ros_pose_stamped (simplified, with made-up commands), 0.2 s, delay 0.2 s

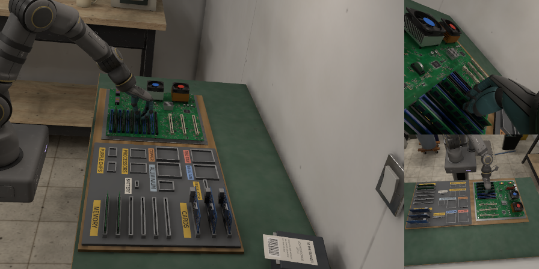R 452 237 49, 0 0 -100, 100 0 0, 0, tips 12 33 105, 20 45 106, 5 45 105. Base. Camera 381 -1149 798, 17 85 -49, 98 -12 13
pose: {position: {x: 0.4520, y: 0.2368, z: 0.0489}, orientation: {x: -0.707, y: -0.707, z: 0.002, w: 0.000}}
gripper: {position: 0.0000}
thumb: {thumb_x: 0.0124, thumb_y: 0.0330, thumb_z: 0.1046}
index: {index_x: 0.0200, index_y: 0.0449, index_z: 0.1058}
middle: {middle_x: 0.0054, middle_y: 0.0452, middle_z: 0.1053}
base: {forward: 0.0000, left: 0.0000, turn_left: 0.000}

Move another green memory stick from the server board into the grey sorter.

pose: {position: {x: 0.4516, y: 0.2367, z: 0.0595}, orientation: {x: -0.707, y: -0.707, z: 0.002, w: 0.000}}
thumb: {thumb_x: 0.0154, thumb_y: 0.0535, thumb_z: 0.0957}
index: {index_x: 0.0171, index_y: 0.0336, index_z: 0.1014}
middle: {middle_x: 0.0046, middle_y: 0.0363, middle_z: 0.1003}
base: {forward: 0.0000, left: -0.0001, turn_left: 0.000}
